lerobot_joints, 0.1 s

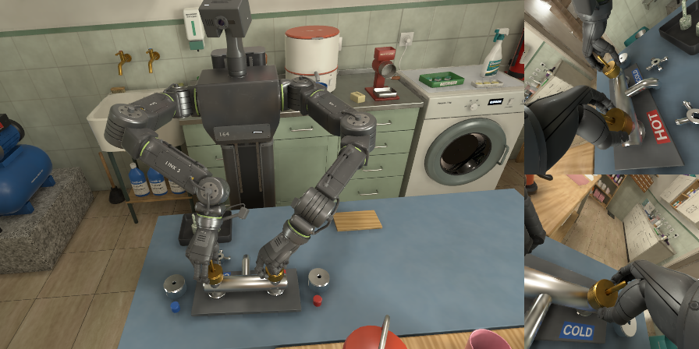R joints 104 18 -120 87 65 -67 100, 615 -81 90, 1 0 -100, 93 -36 1, 36, tips 11 14 104, 16 66 105, 3 59 104, -9 36 47, -18 35 43. L joints 89 28 -98 66 117 -52 -44, 620 75 91, 0 0 -100, -31 95 0, 37, tips 16 -13 104, 19 -63 105, 4 -62 105, -9 -36 47, -18 -35 43. Torso joints 679. Base. Camera 1136 67 735, -82 -1 -57, 3 100 -6
{"right_j1.pos": 104.4, "right_j2.pos": 17.9, "right_j3.pos": -120.2, "right_j4.pos": 86.9, "right_j5.pos": 65.4, "right_j6.pos": -66.8, "right_j7.pos": 99.7, "right_grip.pos": 45, "right_thumb_x.pos": 11.1, "right_thumb_y.pos": 13.8, "right_thumb_z.pos": 104.0, "right_index_x.pos": 16.3, "right_index_y.pos": 65.8, "right_index_z.pos": 105.2, "right_middle_x.pos": 2.9, "right_middle_y.pos": 59.3, "right_middle_z.pos": 104.4, "right_ring_x.pos": -8.6, "right_ring_y.pos": 35.8, "right_ring_z.pos": 47.2, "right_little_x.pos": -18.2, "right_little_y.pos": 34.8, "right_little_z.pos": 42.5, "left_j1.pos": 88.8, "left_j2.pos": 27.9, "left_j3.pos": -97.9, "left_j4.pos": 66.3, "left_j5.pos": 117.1, "left_j6.pos": -52.3, "left_j7.pos": -43.6, "left_grip.pos": 46, "left_thumb_x.pos": 16.0, "left_thumb_y.pos": -13.4, "left_thumb_z.pos": 104.5, "left_index_x.pos": 18.6, "left_index_y.pos": -63.2, "left_index_z.pos": 105.2, "left_middle_x.pos": 4.4, "left_middle_y.pos": -62.5, "left_middle_z.pos": 105.0, "left_ring_x.pos": -8.5, "left_ring_y.pos": -36.4, "left_ring_z.pos": 47.0, "left_little_x.pos": -18.3, "left_little_y.pos": -35.4, "left_little_z.pos": 43.0, "t1.pos": 678.8, "forward.pos": 0.0, "left.pos": 0.0, "turn_left.pos": 0.0}

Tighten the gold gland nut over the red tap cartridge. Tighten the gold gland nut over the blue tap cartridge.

{"right_j1.pos": 104.3, "right_j2.pos": 17.2, "right_j3.pos": -119.9, "right_j4.pos": 86.2, "right_j5.pos": 65.8, "right_j6.pos": -67.1, "right_j7.pos": 99.6, "right_grip.pos": 46, "right_thumb_x.pos": 12.9, "right_thumb_y.pos": 12.9, "right_thumb_z.pos": 104.0, "right_index_x.pos": 16.9, "right_index_y.pos": 65.8, "right_index_z.pos": 105.1, "right_middle_x.pos": 3.1, "right_middle_y.pos": 60.4, "right_middle_z.pos": 104.4, "right_ring_x.pos": -8.9, "right_ring_y.pos": 35.2, "right_ring_z.pos": 47.0, "right_little_x.pos": -17.8, "right_little_y.pos": 34.8, "right_little_z.pos": 42.4, "left_j1.pos": 88.7, "left_j2.pos": 27.7, "left_j3.pos": -97.6, "left_j4.pos": 65.8, "left_j5.pos": 117.4, "left_j6.pos": -52.8, "left_j7.pos": -44.6, "left_grip.pos": 27, "left_thumb_x.pos": 9.1, "left_thumb_y.pos": -50.3, "left_thumb_z.pos": 90.5, "left_index_x.pos": 18.0, "left_index_y.pos": -43.5, "left_index_z.pos": 100.1, "left_middle_x.pos": 4.7, "left_middle_y.pos": -45.9, "left_middle_z.pos": 98.8, "left_ring_x.pos": -8.6, "left_ring_y.pos": -36.7, "left_ring_z.pos": 46.8, "left_little_x.pos": -18.0, "left_little_y.pos": -35.5, "left_little_z.pos": 43.1, "t1.pos": 678.8, "forward.pos": 0.0, "left.pos": -0.1, "turn_left.pos": 0.0}
